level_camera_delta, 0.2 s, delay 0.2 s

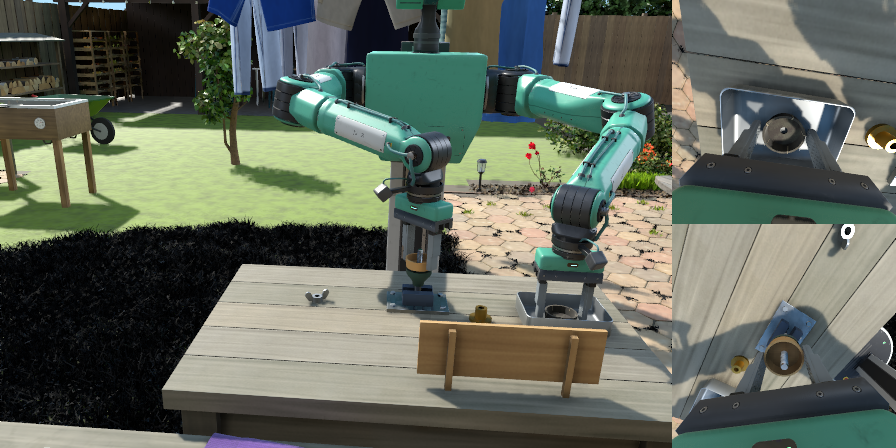R 168 409 1025, 0 100 0, -60 0 80, 53. L 427 488 957, 0 100 1, -99 0 13, 67. Camera 508, 0 31 95, 100 -1 0

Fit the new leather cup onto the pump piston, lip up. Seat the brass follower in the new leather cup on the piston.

R500504500500500500495 L500500500
